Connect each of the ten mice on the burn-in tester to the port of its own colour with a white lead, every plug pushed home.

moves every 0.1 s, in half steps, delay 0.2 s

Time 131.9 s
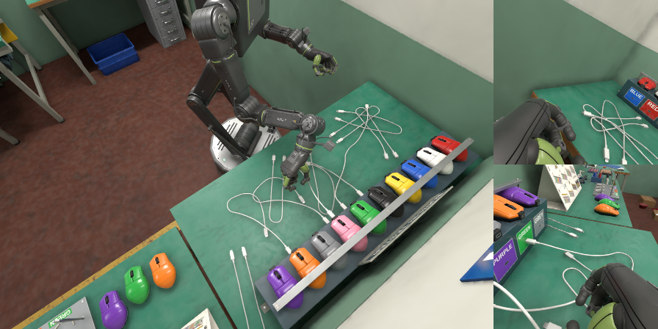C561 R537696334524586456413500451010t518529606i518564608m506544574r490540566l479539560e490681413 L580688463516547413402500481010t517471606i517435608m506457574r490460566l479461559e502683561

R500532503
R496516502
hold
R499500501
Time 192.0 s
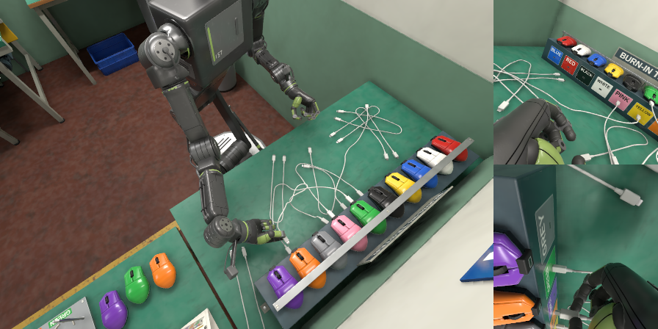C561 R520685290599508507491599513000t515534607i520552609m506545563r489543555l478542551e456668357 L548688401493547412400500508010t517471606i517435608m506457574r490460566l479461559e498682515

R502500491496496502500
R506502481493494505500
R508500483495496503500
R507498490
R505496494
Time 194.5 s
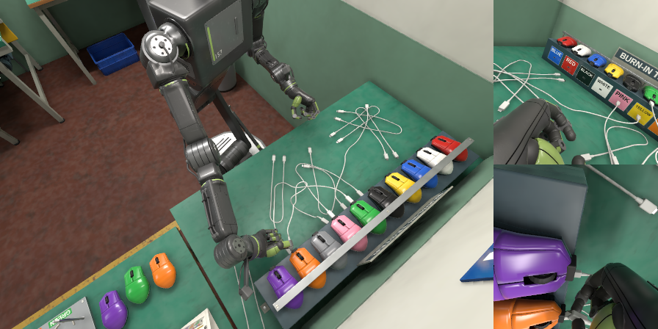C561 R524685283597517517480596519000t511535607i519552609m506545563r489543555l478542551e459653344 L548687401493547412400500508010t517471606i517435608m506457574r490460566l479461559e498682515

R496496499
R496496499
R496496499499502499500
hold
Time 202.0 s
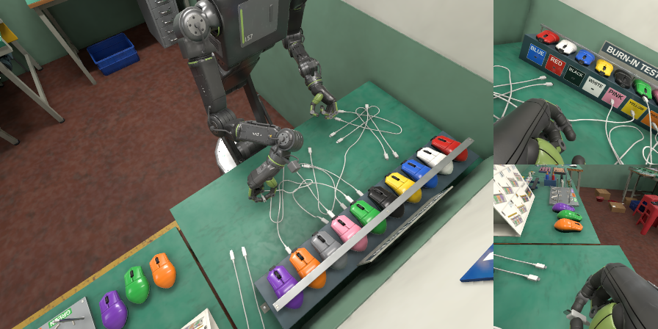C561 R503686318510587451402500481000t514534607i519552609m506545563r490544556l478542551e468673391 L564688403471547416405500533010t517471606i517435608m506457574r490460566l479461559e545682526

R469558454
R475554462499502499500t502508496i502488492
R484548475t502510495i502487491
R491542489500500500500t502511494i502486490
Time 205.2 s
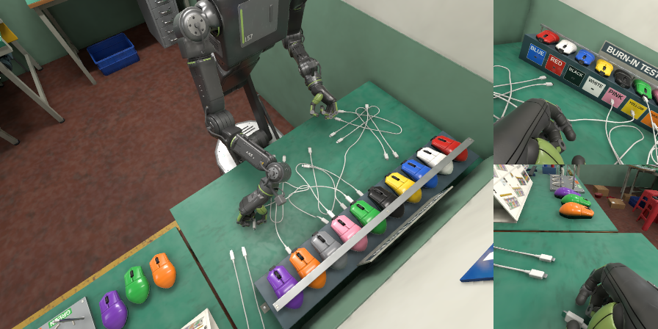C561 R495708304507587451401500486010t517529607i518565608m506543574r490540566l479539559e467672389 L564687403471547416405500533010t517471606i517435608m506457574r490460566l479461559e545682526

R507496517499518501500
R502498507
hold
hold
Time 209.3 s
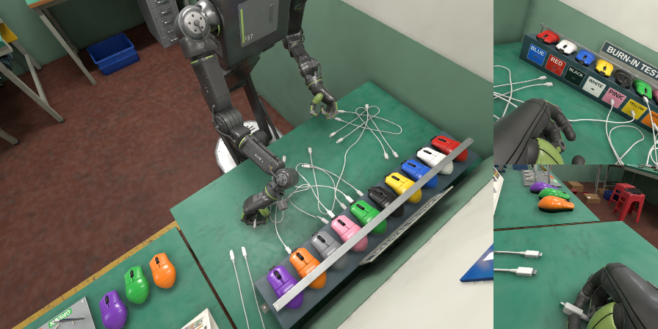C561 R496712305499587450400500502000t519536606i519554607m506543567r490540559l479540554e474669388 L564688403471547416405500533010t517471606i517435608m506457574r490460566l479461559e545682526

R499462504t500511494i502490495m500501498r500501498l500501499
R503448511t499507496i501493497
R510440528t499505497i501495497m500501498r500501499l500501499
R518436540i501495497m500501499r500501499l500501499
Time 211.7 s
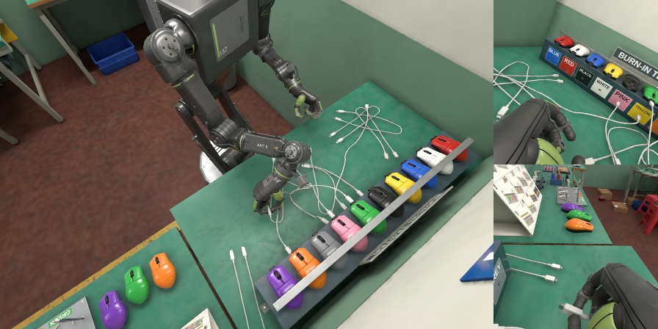C561 R508687308510587451402500480000t518536606i519554607m506545563r489543555l478542551e471672379 L551687402490547412401500512010t517471606i517435608m506457574r490460566l479461559e506682519

hold
hold
hold
hold
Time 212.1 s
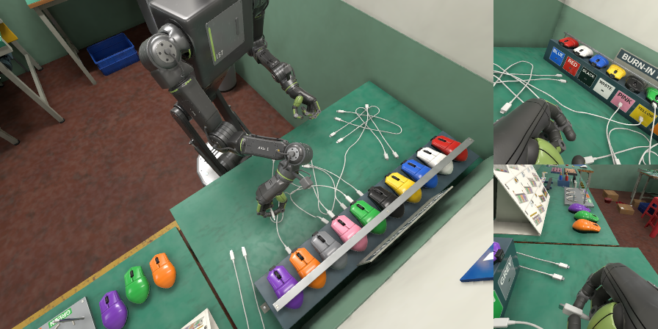C561 R511687306512587452403500476000t518536606i519554607m506545563r489543555l478542551e470672375 L549688403493547412400500507010t517471606i517435608m506457574r490460566l479461559e499682517

hold
hold
hold
hold
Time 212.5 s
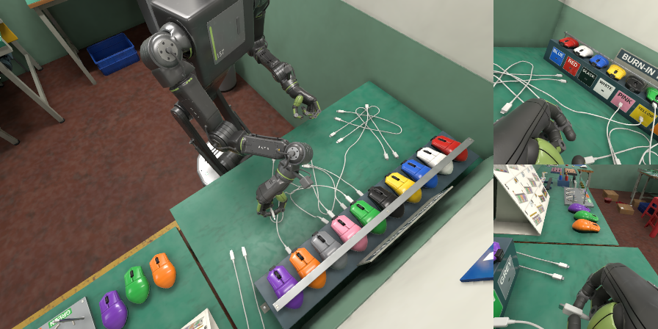C561 R511687306512587452403500476000t518536606i519554607m506545563r489543555l478542551e470672375 L549688402493547412400500507010t517471606i517435608m506457574r490460566l479461559e499682516

hold
R500494492499488499500
R499488477497472497500
R501486463497458497500
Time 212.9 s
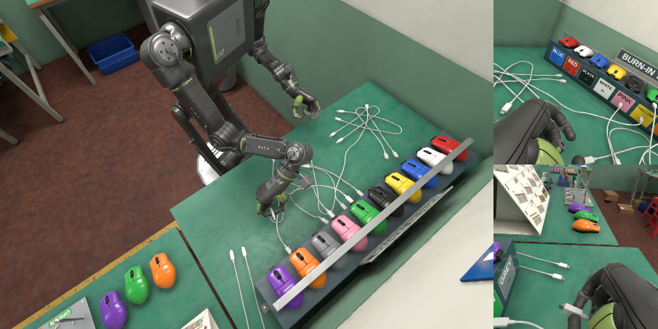C561 R511687306512587452403500476000t518536606i519554607m506545563r489543555l478542551e470672375 L549688402493547412400500507010t517471606i517435608m506457574r490460566l479461559e499682516

R506486452496452499500
R514496448496464499500i501494497
R523506451497478497500t501508496i501493496
R523510462t501509495i502492495
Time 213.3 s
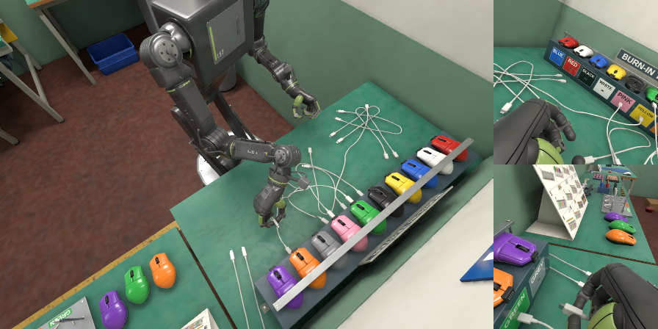C561 R512685297527585456415500447000t519536606i519554607m506545563r489543555l478542551e462674371 L549687402493547412400500507010t517471606i517435608m506457574r490460566l479461559e499682516

R516510476t501511494i502491494
R508504491t501509495i502492495
Rt500506497i499495497
R499498501
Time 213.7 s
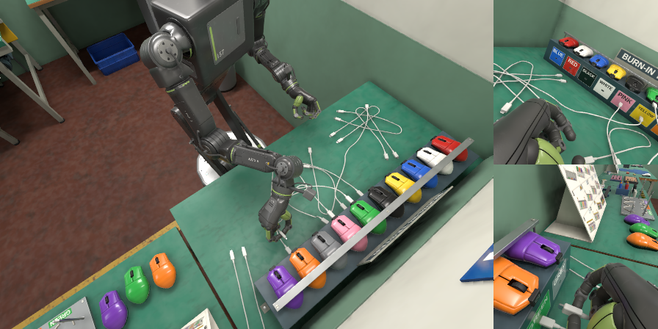C561 R517687290531585457419500442000t519536606i520554607m506545563r489543555l478542551e463672367 L549688402493547412400500507010t517471606i517435608m506457574r490460566l479461559e499682516

R499498501
Rt501506497i501495498
hold
R495500503
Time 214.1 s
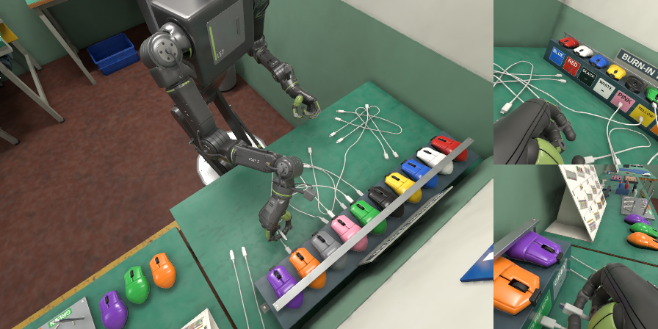C561 R517687290531585457419500442000t518536606i519555607m506545563r489543555l478542551e463672367 L549688402493547412400500507010t517471606i517435608m506457574r490460566l479461559e499682516

R482512511
R466526520501500501500e462524512
R449540530e446532521
R440550534503500503500
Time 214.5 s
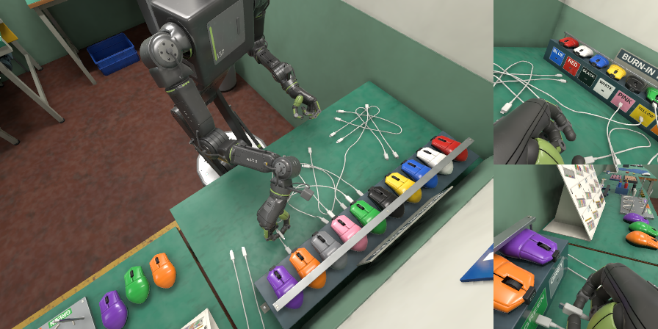C561 R515689291531585457419500442000t519536606i519555607m506545563r489543555l478542551e461673368 L549688402493547412400500507010t517471606i517435608m506457574r490460566l479461559e499682516

R441552533
R453550525501500501500e443520516
R471546517501500501500e452510500
R484542509e472504499
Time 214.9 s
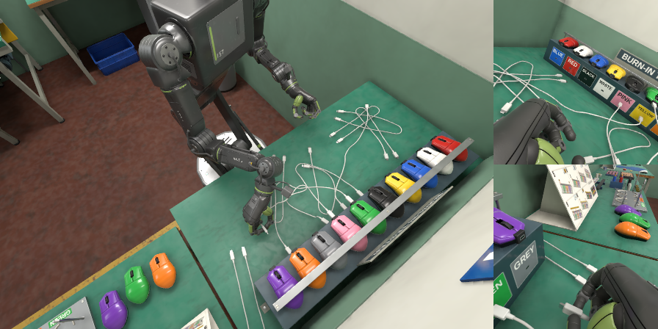C561 R503701298530586458419500442000t519536606i519555607m506545563r489543555l478542551e449680374 L549687402493547412400500507010t517471606i517435608m506457574r490460566l479461559e499682516

R493536505
R497528503
R500516503
R500508500
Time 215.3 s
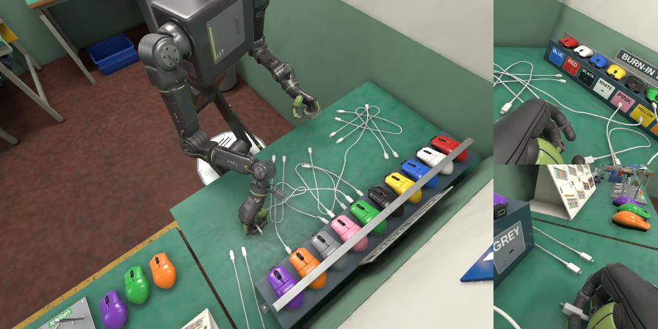C561 R500710299529586459419500442000t519536606i519555607m506545563r489543555l478542551e442681375 L549687402493547412400500507010t517471606i517435608m506457574r490460566l479461559e499682516

R500502500
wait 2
R499498501t501504498i501496498
Rt500501500i500499500 L499498501
Rt500499500i500501500
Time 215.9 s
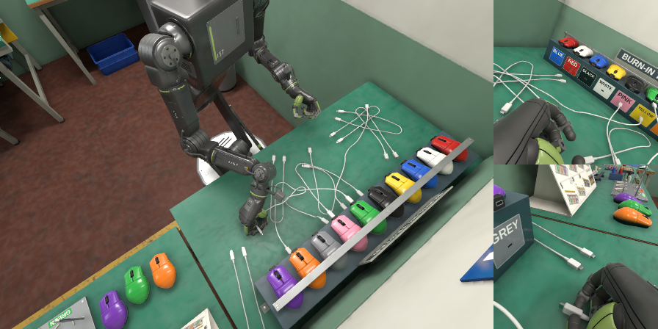C561 R500712299529586459419500442000t519536606i519555607m506545563r489543555l478542551e442682375 L549688402493547412400500507010t517471606i517435608m506457574r490460566l479461559e499682516

Rt500496500i500504500
Rt500494501i499507499m500500501
Rt499492501i498510500m500499505r500499502l500499501
Rt499495500i499506500m500499506r500498506l501498505
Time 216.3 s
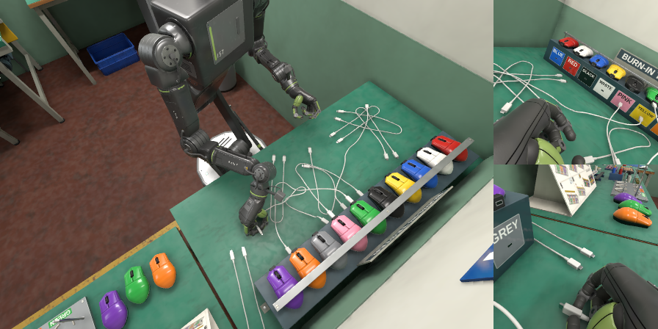C561 R500712299529586459419500442001t519534606i519556608m506545563r489543555l478542551e442682375 L549688402493547412400500507010t517471606i517435608m506457574r490460566l479461559e499682516

Rt499500499m500500506r500498504l500498504
Rm500500506r500498507l501498506
Rm500499505
Rm500499504r500499505l501500504
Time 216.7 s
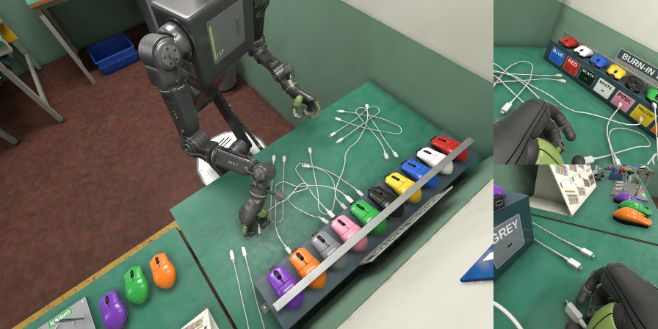C561 R500712299529586459419500442012t518527607i518565607m506544568r490542559l478540553e442682375 L549687402493547412400500507010t517471606i517435608m506457574r490460566l479461559e499682516

Rl501500502
hold
hold
R500484500
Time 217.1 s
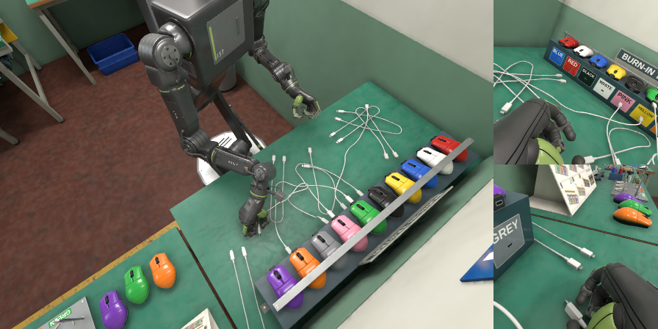C561 R500712299529586459419500442009t518530606i518565607m506543573r490540565l478539559e442682375 L549687402493547412400500507010t517471606i517435608m506457574r490460566l479461559e499682516

R500472500
R500466500
R499470501
R499482501
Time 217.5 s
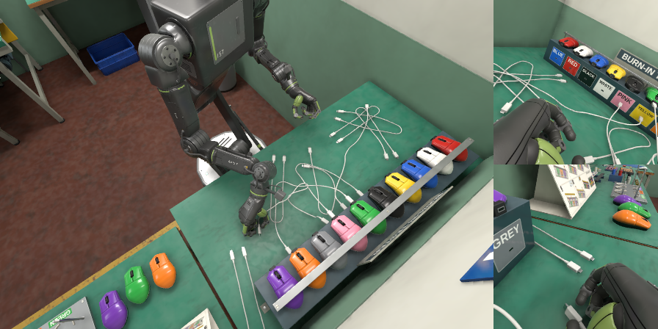C561 R500710299529586459419500442009t518530606i518565607m506543574r490540566l479539559e442681375 L549688402493547412400500507010t517471606i517435608m506457574r490460566l479461559e499682516

hold
hold
B500501500
B502507500
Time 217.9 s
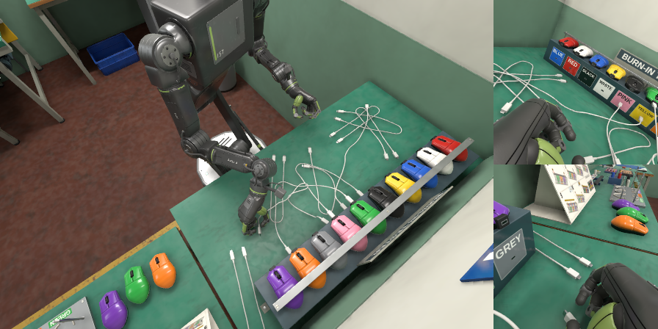C561 R500705299529586459419500442009t518530606i518565607m506543574r490540566l479539559e443681374 L549688402493547412400500507010t517471606i517435608m506457574r490460566l479461559e499682516

R500496503 B505519500
B509533500
B512545500
B514552500
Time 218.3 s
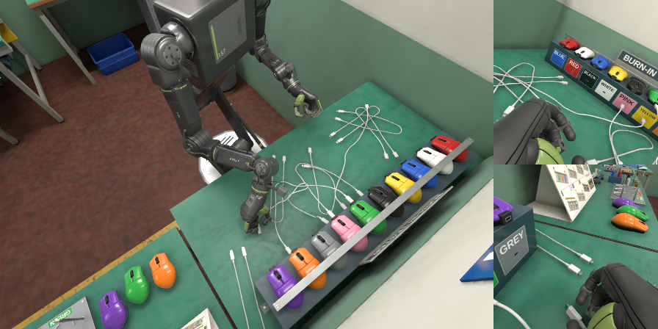C561 R501706301530586459419500442009t518530606i518565607m506543574r490540566l479539559e446681376 L551687404494547412400500507010t517471606i517435608m506457574r490460566l479461559e502682519

B515556499
B516556499
B515552500
B512545500
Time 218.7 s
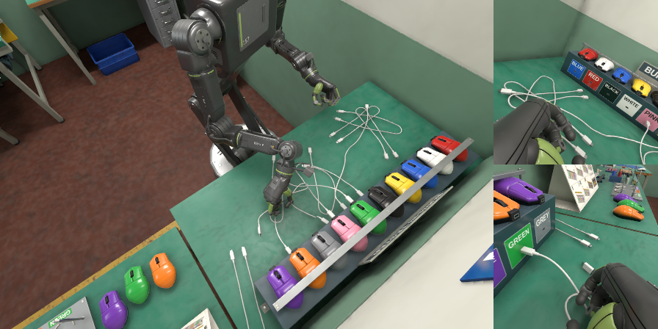C561 R524705317529586459419500442009t518530606i518565607m506543574r490540566l479539559e464681390 L573688420493547412400500508010t517471606i517435608m506457574r490460566l479461559e521682532

B509536500
B506523500
B503510500
hold
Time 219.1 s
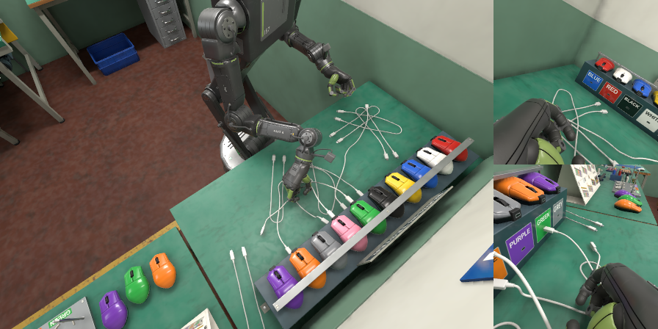C561 R540705328529586459419499442009t518530606i518565607m506543574r490540566l479539559e481681402 L589688431493546412400499508010t517471606i517435608m506457574r490460566l479461559e538682544

hold
hold
hold
hold
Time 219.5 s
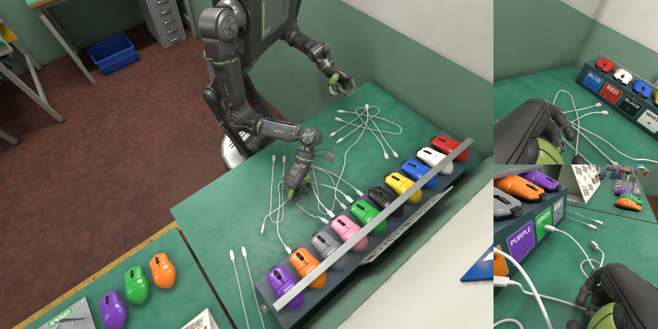C561 R539705328529586459419500442009t518530606i518565607m506543574r490540566l479539559e483681403 L589687431493547412400500508010t517471606i517435608m506457574r490460566l479461559e539682545

hold
hold
hold
R478486491500508500500
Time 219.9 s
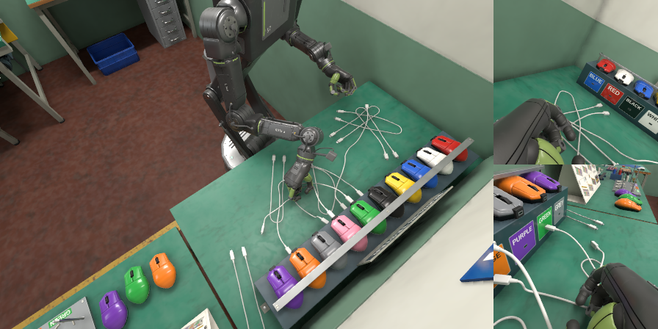C561 R540705329529586459419500442009t518530606i518565607m506543574r490540566l479539559e483681403 L590688431493547412400500508010t517471606i517435608m506457574r490460566l479461559e540682545

R457474483500516500500
R435462471500524500500
R419456462500530500500
R412458451500534500500e488486468
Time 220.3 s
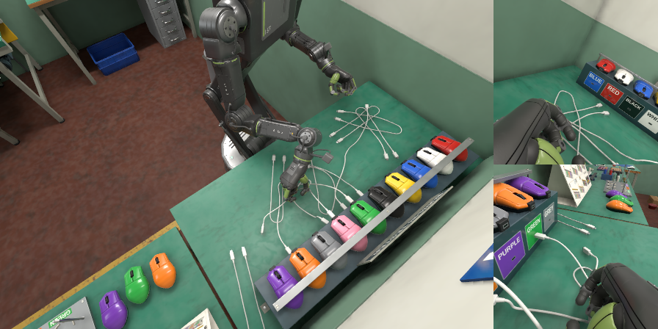C561 R534702326526586457414500449009t518530606i518565607m506543574r490540566l479539559e483681403 L590688431493547412400500508010t517471606i517435608m506457574r490460566l479461559e540682545

R409470445500538500500e491482462
R412486440500538500500e496482462
R422504441501536501500e499482465
R442526454500526503500
